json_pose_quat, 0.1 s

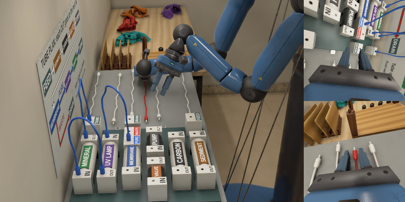R 469 -507 18, -14 -86 -50, -99 16 0, 29. L 508 20 185, 50 31 -81, 87 -13 48, 29. Base. Camera 770 1288 848, -16 -86 -48, -98 20 -3
{"right": {"position": [0.469, -0.507, 0.018], "rotation": [0.381, 0.559, -0.660, 0.326], "gripper": 0.029}, "left": {"position": [0.508, 0.020, 0.185], "rotation": [0.063, 0.687, 0.657, 0.302], "gripper": 0.029}, "base": [0.000, 0.000, 0.000]}

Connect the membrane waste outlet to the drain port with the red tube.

{"right": {"position": [0.469, -0.507, 0.019], "gripper": 0.000}}
